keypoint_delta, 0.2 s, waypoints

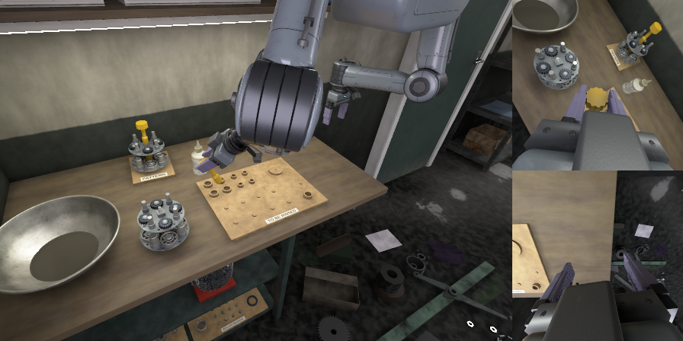R 360 518 1098, 0 100 0, 77 0 64, 94. L -131 465 662, -66 69 30, 19 -23 95, 40. Base. Camera 1519, 2 60 80, 100 -4 0

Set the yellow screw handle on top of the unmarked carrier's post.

R500500500 L465511473482483493479473512 B500500500
